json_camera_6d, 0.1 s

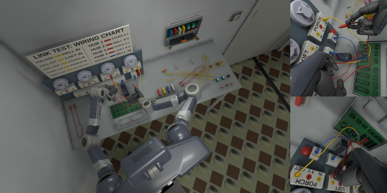R -70 -57 1364, -39 -85 35, -21 45 87, 0, tips 15 39 125, 16 57 126, 6 44 65, -10 43 57, -22 41 52. L -238 2 1351, -5 50 87, -48 75 -46, 13, tips 17 -27 107, 17 -67 108, 6 -43 74, -10 -40 66, -22 -39 60. Base. Camera 1474, -3 -36 -93
{"right": {"position": [-0.070, -0.057, 1.364], "rotation": [0.896, -0.265, 0.357, -0.212, 0.453, 0.866], "gripper": 0.000, "thumb": [0.015, 0.039, 0.125], "index": [0.016, 0.057, 0.126], "middle": [0.006, 0.044, 0.065], "ring": [-0.010, 0.043, 0.057], "little": [-0.022, 0.041, 0.052]}, "left": {"position": [-0.238, 0.002, 1.351], "rotation": [0.876, 0.439, -0.199, -0.479, 0.749, -0.457], "gripper": 0.013, "thumb": [0.017, -0.027, 0.107], "index": [0.017, -0.067, 0.108], "middle": [0.006, -0.043, 0.074], "ring": [-0.010, -0.040, 0.066], "little": [-0.022, -0.039, 0.060]}, "base": [0.000, 0.000, 0.000]}

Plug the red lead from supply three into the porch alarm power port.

{"right": {"position": [-0.054, -0.092, 1.376], "rotation": [0.924, -0.192, 0.330, -0.221, 0.434, 0.873], "gripper": 0.000, "thumb": [0.016, 0.046, 0.123], "index": [0.017, 0.050, 0.124], "middle": [0.006, 0.044, 0.066], "ring": [-0.010, 0.042, 0.059], "little": [-0.021, 0.041, 0.053]}, "left": {"position": [-0.238, 0.002, 1.351], "rotation": [0.876, 0.439, -0.199, -0.479, 0.749, -0.458], "gripper": 0.013, "thumb": [0.017, -0.027, 0.107], "index": [0.018, -0.067, 0.108], "middle": [0.006, -0.043, 0.074], "ring": [-0.010, -0.040, 0.066], "little": [-0.021, -0.039, 0.060]}, "base": [0.000, 0.000, 0.000]}
